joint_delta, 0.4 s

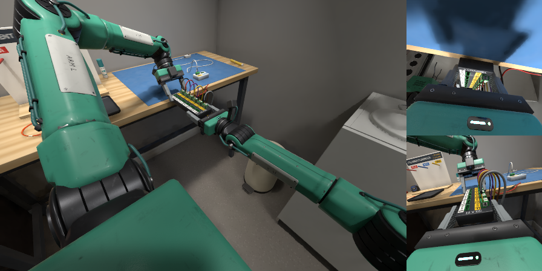R joints 76 -21 -93 69 -110 -4 7, 440 494 863, -2 100 2, 100 2 -1, 80. L joints -9 119 -21 77 -19 86 -119, 440 632 869, 0 -60 -80, 100 1 0, 70. Torso joints 411. Camera 108 69 1210, 48 57 -66, 77 -64 0

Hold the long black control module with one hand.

R502493498491499499504500 L499498501498502504499490
